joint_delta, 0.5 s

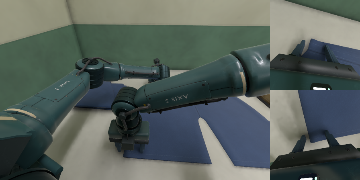R joints 115 -16 -110 99 -67 62 -98, 272 134 814, 0 -1 -100, 37 -93 1, 65. L joints 87 20 -101 66 43 -66 -96, 709 182 819, 69 29 -67, 38 -93 -1, 66. Torso joints 264. Base. Head 26 37. Camera 107 38 1206, 72 35 -60, 43 -90 0

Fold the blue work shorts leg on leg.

R497502498502497494500495 L497500501497502503500494 B500500500 E500500
